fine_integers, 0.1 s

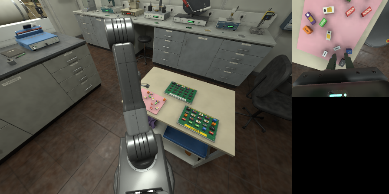R 518 8 53, 0 0 -100, -99 15 -1, 26. Base. Camera -90 -7 737, 66 -6 -75, -9 -100 0
51780,796,5321,-20440,23844,-93,2566,0,0,0

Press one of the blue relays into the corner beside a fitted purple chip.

53453,1587,5304,-20718,23608,-89,2566,-8,-13,2
